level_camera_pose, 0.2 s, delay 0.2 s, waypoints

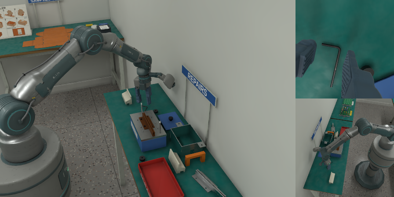R -28 856 1336, 8 100 -4, 91 -9 -40, 44. Base. Camera 898, -2 53 85, 100 3 0
R493714584508600496591491460044 B500500500

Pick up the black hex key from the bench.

R492718584509600496593491465041
